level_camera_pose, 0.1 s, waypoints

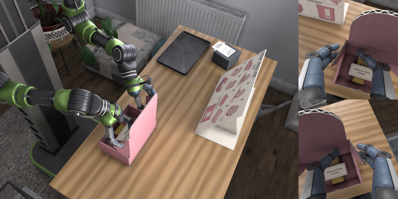R -63 902 485, 45 79 -42, -68 -1 -74, 42, tips 0 -29 146, 12 29 147, -12 31 147. L 35 901 650, 58 79 -19, -31 0 -95, 43, tips 0 30 145, 12 -30 147, -12 -30 147. Base. Camera 1900, 3 80 60, 100 -3 0
R484725371545579458432499426042t500500500i500500500m500500500 L509725413558579481469500405043t500500500i500500500m500500500 B500500500

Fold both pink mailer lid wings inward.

R486726373540579453424500435041t500499500m500493498 L507725410560579487480500402040t500502501m500507499
